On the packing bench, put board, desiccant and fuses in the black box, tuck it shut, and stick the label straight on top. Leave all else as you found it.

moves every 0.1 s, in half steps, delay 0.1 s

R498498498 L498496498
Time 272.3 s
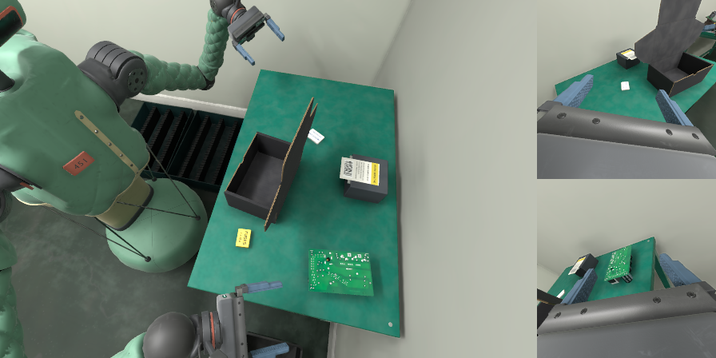C561 R509644251596523516509531405110e358689188 L503623431564528428423529443110e423717512

B496498500
B486493500
B474487500
L488492501 B462482500
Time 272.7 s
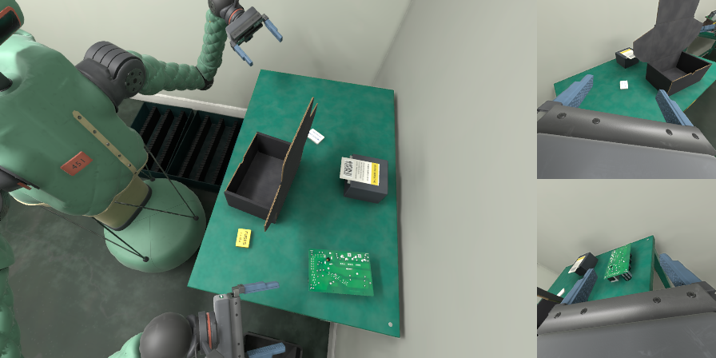C561 R505645251596524516508531405110e355688188 L500624431564529428423528443110e420717512

B453477499
B447474499
B446474499
R502500500 B447475500
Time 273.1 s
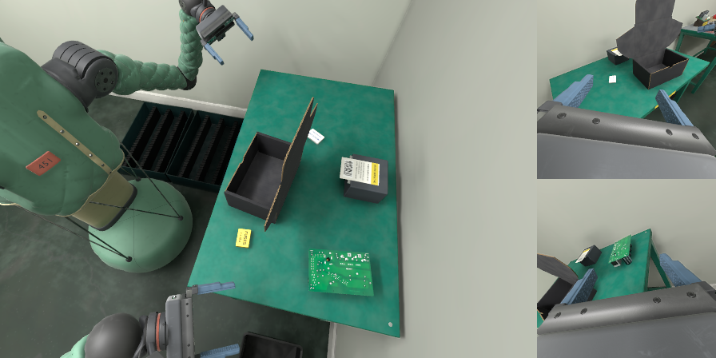C561 R478644251596523516508531405110e327688189 L473623431564528428423529443110e393717513

B455478500
B463482500
B475488499
B488494499
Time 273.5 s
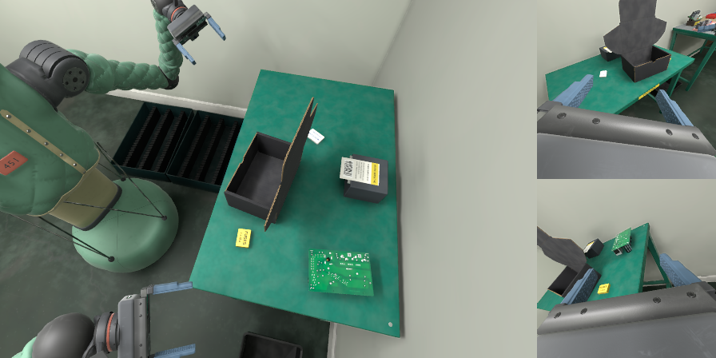C561 R460644251596523516508531405110e309689189 L455623431564528428423529443110e375717513

hold
hold
hold
hold
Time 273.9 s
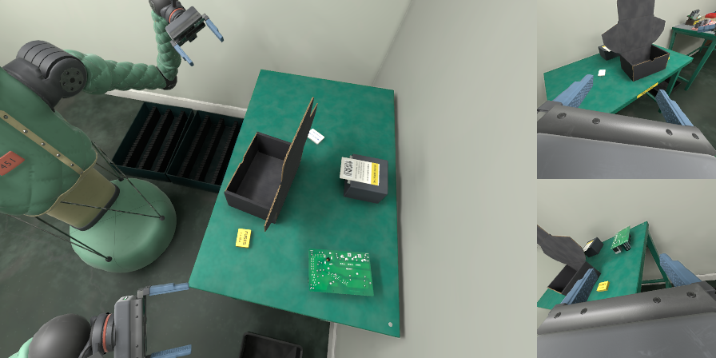C561 R461645251596524516508531405110e308689189 L456624431563529428423528443110e375717513

hold
hold
hold
hold
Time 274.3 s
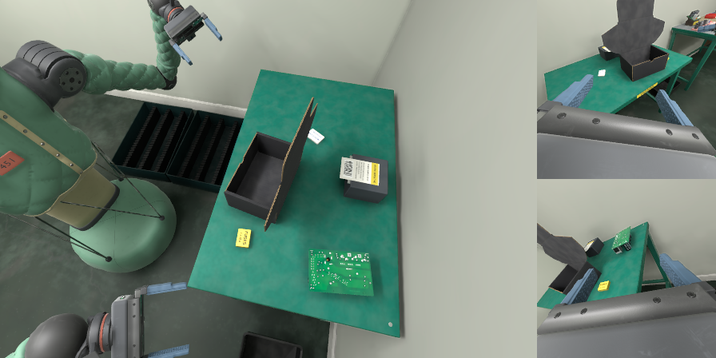C561 R460644251596523516508531405110e308688189 L455624431564528428423529443110e375717513

hold
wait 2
R500494498
R503490497501502496500e506500501
R507482496505502493500e509500502
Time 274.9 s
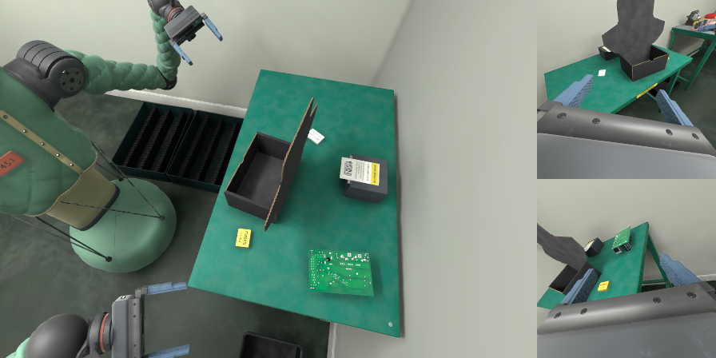C561 R460644251596523516508531405110e308688189 L455623431564528428423529443110e375717513

R509476496506504488500e511498502
R513468495507504486500e513496501
R516464496507504484500e515496501
R518456498508504482500e519494502
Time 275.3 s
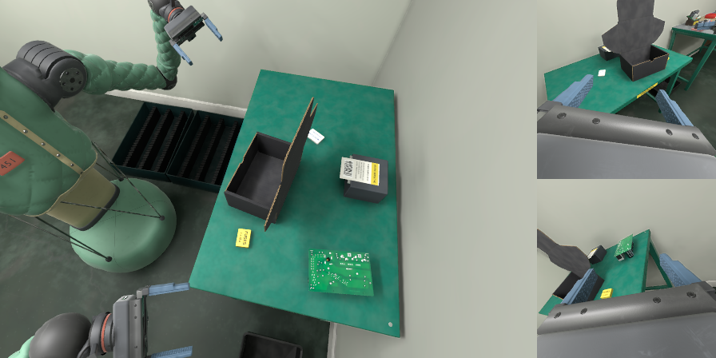C561 R463639250598514514508535407110e311687189 L455623431564528428423529443110e375717513

R518452500509502477500e519492502
R519446502509500475500e521492501
R517440504510498473500e523490501
R517438511510496473500e525488501
